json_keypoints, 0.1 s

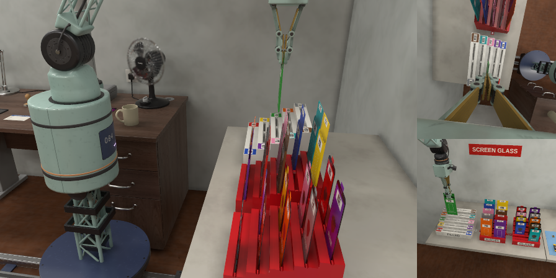R 777 35 325, 0 -2 -100, -100 -1 0, 1. Base. Camera 730 -1137 535, -16 90 -40, 99 17 0
{"arm": {"points": [776.1, 37.1, 444.7, 787.0, 35.4, 324.8, 766.3, 35.2, 324.7]}, "base": [0.0, 0.0, 0.000]}

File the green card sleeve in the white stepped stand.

{"arm": {"points": [773.7, 52.4, 409.1, 784.2, 52.6, 289.2, 764.2, 52.4, 289.1]}}
